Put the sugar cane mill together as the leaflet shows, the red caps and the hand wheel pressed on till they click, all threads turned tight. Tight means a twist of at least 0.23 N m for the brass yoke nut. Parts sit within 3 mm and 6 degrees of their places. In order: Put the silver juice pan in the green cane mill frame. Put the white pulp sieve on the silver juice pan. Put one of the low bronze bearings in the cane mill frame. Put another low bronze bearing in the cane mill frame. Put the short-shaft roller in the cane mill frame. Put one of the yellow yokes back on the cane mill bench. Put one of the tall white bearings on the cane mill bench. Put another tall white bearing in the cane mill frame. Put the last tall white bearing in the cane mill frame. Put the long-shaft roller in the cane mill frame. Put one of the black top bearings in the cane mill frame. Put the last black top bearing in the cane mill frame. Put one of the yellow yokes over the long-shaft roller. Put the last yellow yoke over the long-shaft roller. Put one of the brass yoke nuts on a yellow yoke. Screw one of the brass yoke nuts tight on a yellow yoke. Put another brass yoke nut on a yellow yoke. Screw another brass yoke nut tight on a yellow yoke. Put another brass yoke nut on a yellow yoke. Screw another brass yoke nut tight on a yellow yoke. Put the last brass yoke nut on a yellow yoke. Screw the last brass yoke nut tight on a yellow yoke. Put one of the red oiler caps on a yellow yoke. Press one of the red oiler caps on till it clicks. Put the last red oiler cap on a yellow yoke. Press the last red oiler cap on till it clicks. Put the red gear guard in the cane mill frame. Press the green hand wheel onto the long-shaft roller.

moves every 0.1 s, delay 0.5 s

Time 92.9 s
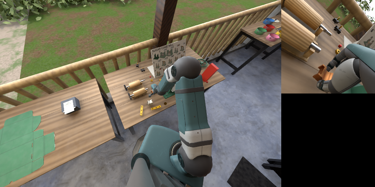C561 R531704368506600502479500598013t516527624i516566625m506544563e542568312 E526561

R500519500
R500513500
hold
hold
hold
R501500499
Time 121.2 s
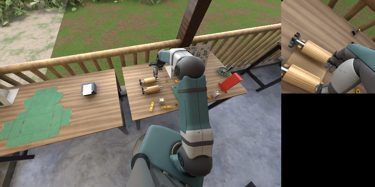C561 R533673389503587451494549587043t515518624i521576625m504576625e545568313 E526561

hold
R500499500500500500500
hold
hold
Rt500489500i500510500m500511500
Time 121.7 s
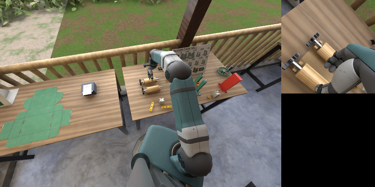C561 R524677387515580442481560578043t515518624i521576625m504576625e539578317 E526561

Rt500484500i500516500m500516500
Ri500514500
hold
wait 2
R501505498
R503514495
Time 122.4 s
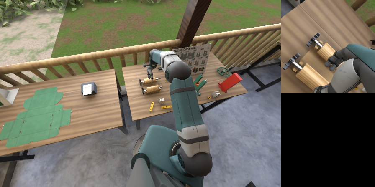C561 R524676387515580442480560577059t515510625i521584626m504584626e539578317 E526561

R505522493500501500500
R506527492
R505528491
R504525492
R503522493
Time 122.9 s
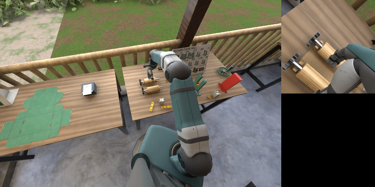C561 R524678386515580442481560578075t515502624i521592625m504592625e539578317 E526561

R502520493
R502520493
R502521493
R502520494
R501518495
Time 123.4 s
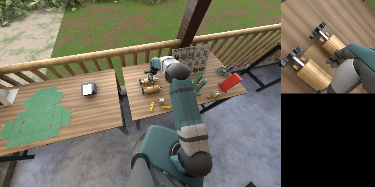C561 R527692382514580441481560578075t515502624i521592625m504592625e540582319 E526561

R501514497
R500507499m500503500
hold
hold
R500500500
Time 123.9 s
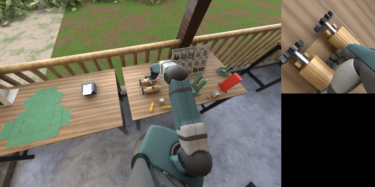C561 R528702379514580442481560578074t515502624i521592625m504590626e540586321 E526561

Rt500505500i500495500m500495500
hold
hold
Rt500504500i500495500m500495500
R500500500500501500500t500504500i500495500m500495500
Rt500504500i500495500m500495500
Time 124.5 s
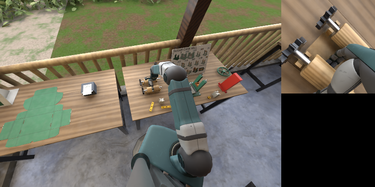C561 R528705378514580442481560578075t515502624i521591625m504592626e540588321 E526561

Rt500504500i500495500m500495500
Rt500504500i500495500m500495500
Rt500504500i500495500m500495500
Rt500504500i500499500m500494500
Rt500505499i500496499m500498499
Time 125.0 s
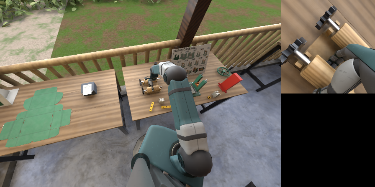C561 R528705378514580442482560578061t515508624i521584625m504585626e540588321 E526561

Rt501524496i499485497m500493498
Rt503540489i499474494m500487496
Rt504546485i499470492m500484495
R501494500t505546484i499469491m501482495
R501483500500499500500t505546484i499468491
R501471501
R503461502t504545484i500467490
R509456504
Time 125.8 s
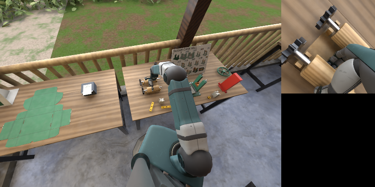C561 R528705378514580441482560578049t515513624i521578625m504578625e540588321 E526561

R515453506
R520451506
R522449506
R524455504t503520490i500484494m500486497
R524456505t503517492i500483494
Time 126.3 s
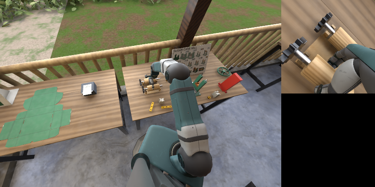C561 R528695378514580442481560578048t515515624i520578625m504579625e541581318 E526561

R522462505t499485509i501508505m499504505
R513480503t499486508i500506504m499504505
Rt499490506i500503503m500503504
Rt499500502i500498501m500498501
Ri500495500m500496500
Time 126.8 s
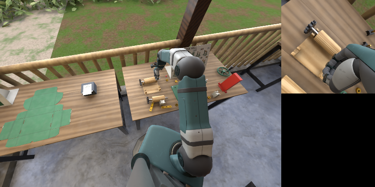C561 R539670381514580442481560578000t516548616i520556620m505559620e547568313 E526561

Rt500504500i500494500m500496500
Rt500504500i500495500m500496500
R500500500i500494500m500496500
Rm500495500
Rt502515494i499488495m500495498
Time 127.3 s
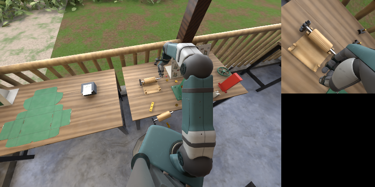C561 R545660382514580442481560578007t515537624i521559626m504559625e550564310 E526561

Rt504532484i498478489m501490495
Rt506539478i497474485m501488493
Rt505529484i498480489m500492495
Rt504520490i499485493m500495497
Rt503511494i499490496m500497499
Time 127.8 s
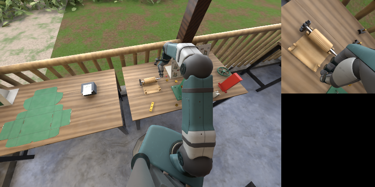C561 R545660382514580442481560578000t515541624i521553626m504552625e549564311 E526561

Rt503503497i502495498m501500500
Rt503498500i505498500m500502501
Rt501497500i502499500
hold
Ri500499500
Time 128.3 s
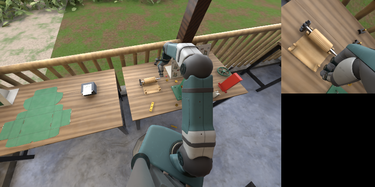C561 R545660382514580442481560578000t513548622i521550625m503550624e549564311 E526561

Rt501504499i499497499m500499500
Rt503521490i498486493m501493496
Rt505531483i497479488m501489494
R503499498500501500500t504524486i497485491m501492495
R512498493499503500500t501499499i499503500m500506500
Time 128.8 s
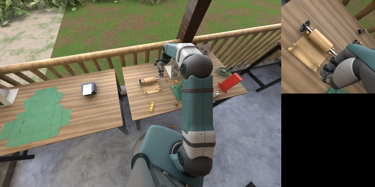C561 R545660382514580442481560578000t513543622i523552626m503553625e549564311 E526561

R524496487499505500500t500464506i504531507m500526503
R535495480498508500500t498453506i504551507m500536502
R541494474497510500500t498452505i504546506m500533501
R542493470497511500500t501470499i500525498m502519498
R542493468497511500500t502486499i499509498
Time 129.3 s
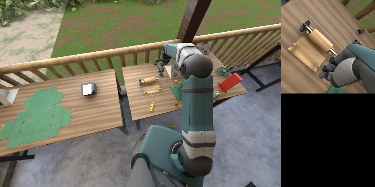C561 R545660382514580441482560578000t513554618i520544622m502552624e550564310 E526561

R542493468497512500500t503494500
R542493468497513501500i499505498
R543494470496513501500t501500501i499504498
R544495471496514501500t501500501i499504498
R546497473496514501500i499504498
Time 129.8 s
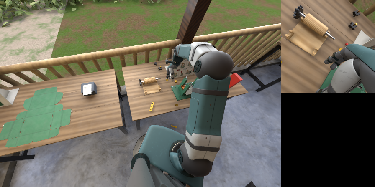C561 R563657370504578437494563577069t511507623i525591628m502590626e558556304 E526561

R546497475496515501500t501501500i500504498
R547498476496515501500t501501500i500504497
R547499475496515501500
R545499473496515502500
R543498471496515502500i500499499
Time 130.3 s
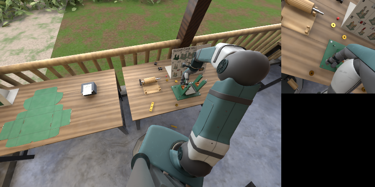C561 R586654353488574434511568573076t514500624i522591628m504592625e570549295 E526561

R542498469497515502500
R540499467497516502500
R538499464497516502500
R536499463497515502500
R534498461497515502500
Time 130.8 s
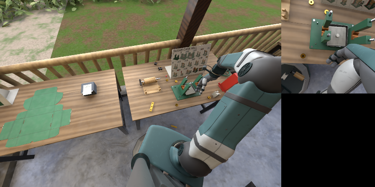C561 R611653339467568435529573562076t515501624i522594626m504592625e583550289 E526561

R532498460497515503500
R531499458497516503500
R528499457497516503500
R524499457497515503500
R520499461498513503500
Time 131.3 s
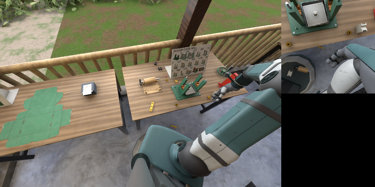C561 R632652320446563444542578547076t515501624i522592626m504592625e595551281 E526561

R514499471498510502500
R508499482499506501500
R503499493499503500500
hold
R499500502500500500500
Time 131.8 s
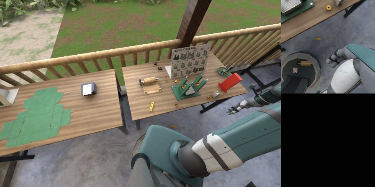C561 R648651297428557460549582529075t515501624i522592626m504592625e605553269 E526561

hold
R500500500
hold
R500502500
R500505500e500505500
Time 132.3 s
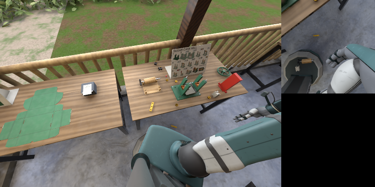C561 R652651287423555467550584521075t515501624i522592626m504592625e609553264 E526561

R500509500e500510500
R500513500e500515500
R500517500e500518500
R499522500e500521500
R499526500e501523501
R500526500e502523501
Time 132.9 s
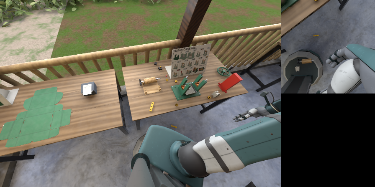C561 R652651288423555467550584522075t515501624i522592626m504592625e609554265 E526561

R500522500e501521501
R500520500e500520500
R500520500e500521500
R500521500e500522500
R500522500e500522500
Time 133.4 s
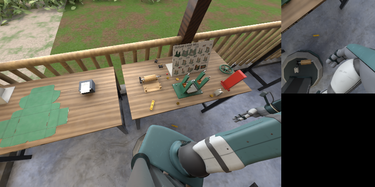C561 R652652288423555467550584522075t515501624i522592626m504592625e609554265 E526561

R500522500e500522500
R500522500e501522500
R500521500e500521500
R500519500e500520500
R500520500e500520500
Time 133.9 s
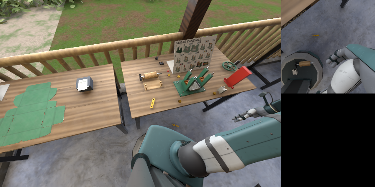C561 R652652288423555467550584522075t515501624i522592626m504592625e609554265 E526561

R500520500e500521500
R500521500e500522500
R500521500e500522500
R500522500e500522500
R500521500e500522500
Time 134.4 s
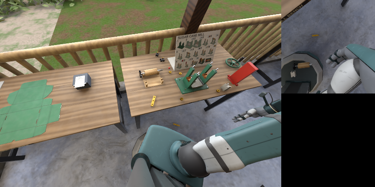C561 R652652288423555467550584522075t515501624i522592626m504592625e609554265 E526561

R500522500e500522500
R500522500e500522500
R500522500e500522500
R500522500e500522500
R500521500e500521500
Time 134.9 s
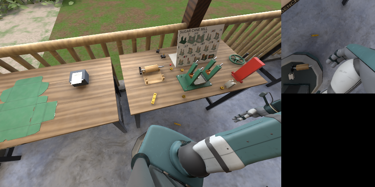C561 R652652288423555467550584522075t515501624i522592626m504592625e609554265 E526561

R500520500e500521500
R500518500e499520500
R500514500e498518499
R500509500e498512500
R499505500
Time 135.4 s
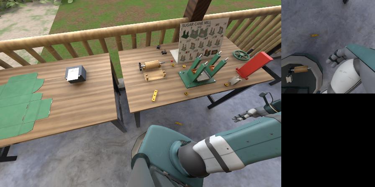C561 R652652288423555467550584522075t515501624i522592626m504592625e609554265 E526561

hold
R500501500
hold
hold
R499502500
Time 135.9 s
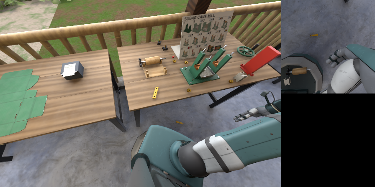C561 R652650288423555467550584522075t515501624i522592626m504592625e608553265 E526561

R496512502501498499500
R492524504502495497500
R488537506504492495500
R485546506505490494500
R484551506505490494500
R483551506505490494500
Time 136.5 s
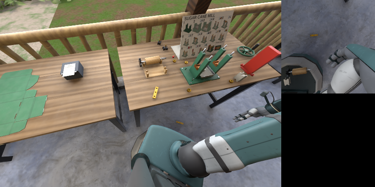C561 R652651288423555467550584522075t515501624i522592626m504592625e609554265 E526561

R480551505505489493500
R478550503506488492500
R475548501506488492500
R472547499506487492500
R469545497506486492500
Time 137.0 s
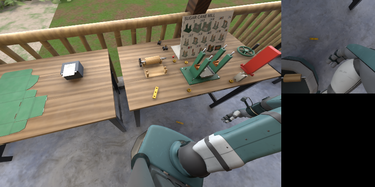C561 R647669290432562461552579533075t515501624i522592626m504592625e609556269 E526561

R467544495506486491500
R465542492506485491500
R463540490506484491500
R461538488506484490500
R461537487506485490500
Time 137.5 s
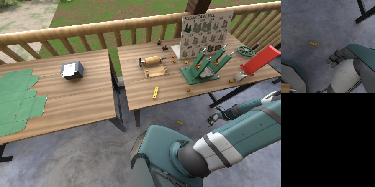C561 R634699292452575454552567554075t515501624i522592626m504592625e611562276 E526561

R460535484506485490500
R459531482506485490500
R459525480505485491500
R461520479505486491500
R462516478505487491500
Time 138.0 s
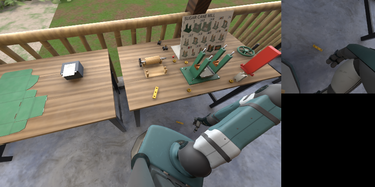C561 R618719288476584452544554572075t515501624i522592626m504592625e613574285 E526561

R462514476505488492500
R462513475505487492500
R464511474505487492500
R471508478504489493500
R480506484503492495500
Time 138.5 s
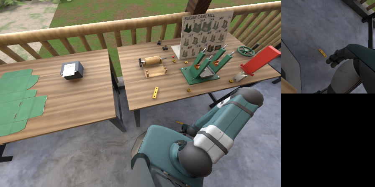C561 R595737277506591459528538588075t515501624i522592626m504592625e614597297 E526561

R489504492502495497500
hold
R500500500500500500500
hold
hold
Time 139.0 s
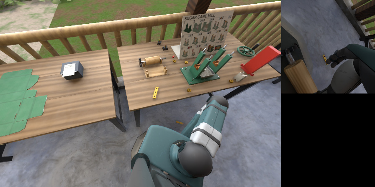C561 R577743264528591470512528595075t515501624i522592626m504592625e607629303 E526561

hold
R503510501500502500500t500506501i499498500m500499500
R505519500500504500500t501520500i499489500m500494500
R506524500500505501500t500508501i500497500m500498500
R506525500500505500500t501521498i500487500m500491499
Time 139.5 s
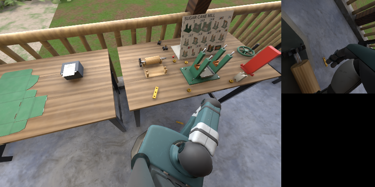C561 R574744262532591473508526596075t515501624i522592626m504592625e605635303 E526561

R506524499500505500500t500491500i500504500m501500500
R505521498500505500500m500501500
R504518496500505500500
R504515496500505500500
R504514495500505500500
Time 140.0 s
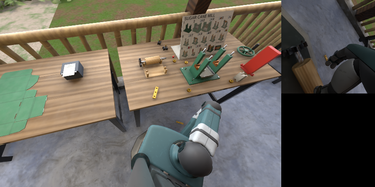C561 R576751262530591471513526596057t515514625i521585626m504589625e607639300 E526561

R504513496500505500500
R503510496500504500500
R502506498500503500500
R501504499
R501503499500501500500
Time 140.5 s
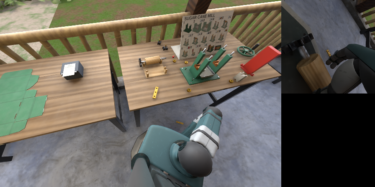C561 R579763260527591469523526594068t515506625i521589626m504589625e610646293 E526561

hold
hold
hold
Rt500504500i500497500m500495500
hold
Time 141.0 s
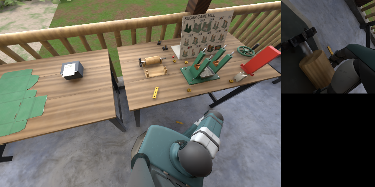C561 R580767259525591467528526593068t515505625i521589626m504589625e612649289 E526561

Ri500497500m500495500
Rt500503500i500496500m500495500
Rt500503500m500495500
Rt500503500i500497500m500495500
Rt500503500i500496500m500495500
Rt500504500i500496500m500495500
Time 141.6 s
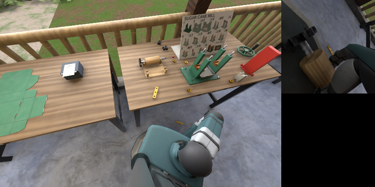C561 R580767258525591467528526592062t515508625i521586626m504585625e612649288 E526561

Rt500499500i500496500m500501500
Ri500495500m500501500
Ri500498500
Rt501517498i500489498m500493499
Rt502535492i500479495m500487497
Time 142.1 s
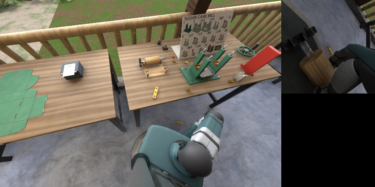C561 R580767258525591467528526592053t516511625i521581626m504579625e612649288 E526561

Rt504547485i500470491m500483495
Ri499471491
Rt504547484i499468490m501482495
hold
hold
hold
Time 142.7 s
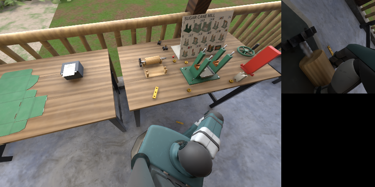C561 R580767258525591467528526592048t515513624i521577625m504577625e612649288 E526561

hold
R499495500
R499490500
R500487500
R500487501
R500488501
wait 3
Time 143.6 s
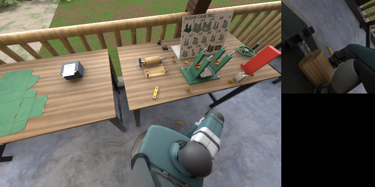C561 R580766258525591467529526592048t516514625i522577625m505577625e613648288 E526561

hold
R505491504500501501500
R511484508
R515480511500501500500
R516479511500501500500
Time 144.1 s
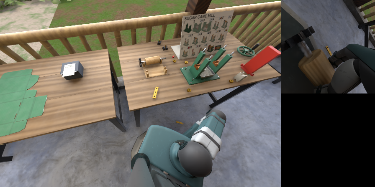C561 R580762258525591467528526592048t516514625i522577625m505577625e614646289 E526561

R519479512
R521478514500501500500
R525476516500502500500
R530474518500502500500
R533474519500502500500
